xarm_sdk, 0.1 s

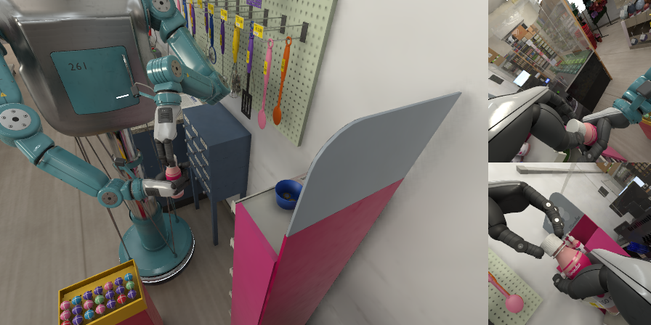R 440 159 68, -31 95 4, 95 31 6, 0, tips 40 47 118, 18 34 103, 5 30 81. L 455 105 150, 3 0 -100, -94 34 -2, 26, tips 15 -23 125, 21 -64 125, 4 -65 125. Camera 981 17 581, -64 40 -66, 49 87 5
right.set_servo_cartesian([439.6, 159.2, 67.8, 54.4, -85.7, -126.3])
right.set_gripper_position(0)
right.move_thumb(40.3, 46.9, 118.1)
right.move_index(18.4, 34.4, 102.6)
right.move_middle(5.4, 30.4, 81.2)
left.set_servo_cartesian([455.3, 105.2, 150.4, -178.6, 0.7, -109.9])
left.set_gripper_position(234)
left.move_thumb(15.3, -22.8, 124.8)
left.move_index(21.1, -63.5, 125.0)
left.move_middle(4.1, -64.8, 124.8)

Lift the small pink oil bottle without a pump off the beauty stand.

right.set_servo_cartesian([452.0, 134.8, 68.9, 57.0, -85.3, -129.0])
right.move_thumb(40.1, 55.9, 115.0)
right.move_index(16.0, 27.3, 96.7)
right.move_middle(5.5, 30.9, 76.8)
left.set_servo_cartesian([466.5, 82.7, 145.9, -179.3, 0.0, -112.9])
left.set_gripper_position(281)
left.move_thumb(15.3, -20.3, 124.3)
left.move_index(21.1, -68.6, 125.0)
left.move_middle(4.1, -69.3, 124.8)
